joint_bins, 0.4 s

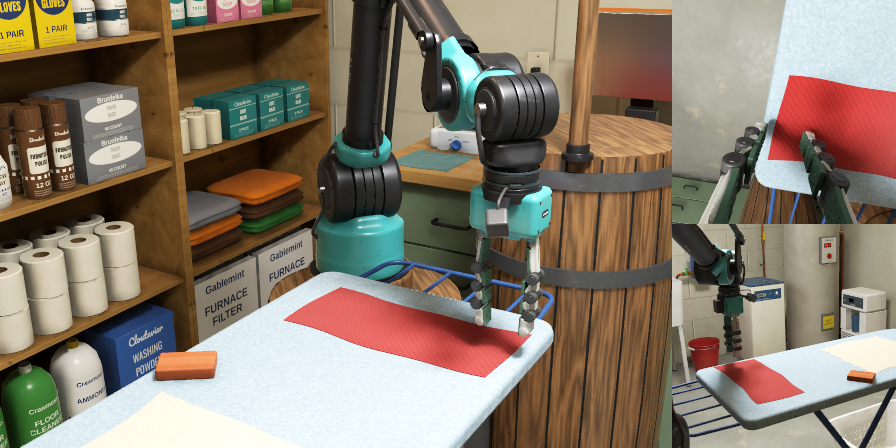R joints -96 15 117 0 90 51, 153 520 933, 0 0 -100, 70 -71 0, 43. Camera 526 1386 1374, -18 -93 -33, -98 19 -2

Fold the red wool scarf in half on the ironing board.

128 129 130 128 128 128 94
